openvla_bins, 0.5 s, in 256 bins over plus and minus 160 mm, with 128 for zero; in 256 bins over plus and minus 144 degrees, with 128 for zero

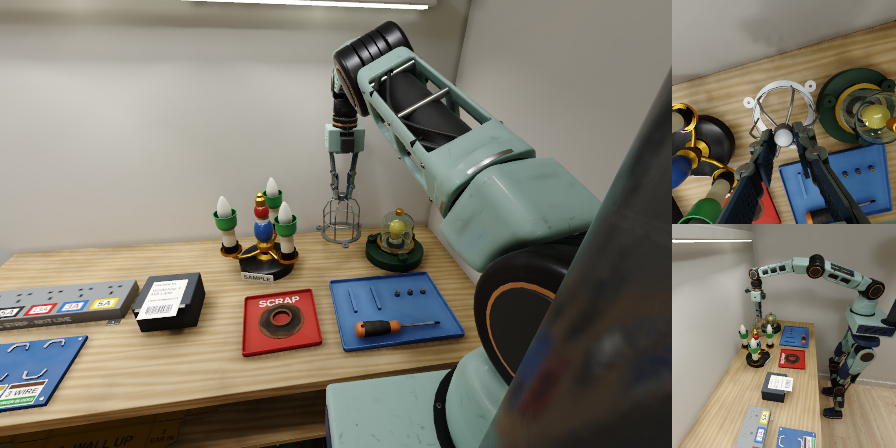R 19 -93 892, -2 86 52, 99 -7 15, 25. Base. Camera 580, 2 -86 -51

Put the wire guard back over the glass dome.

169 61 82 128 128 128 1 128 128 128
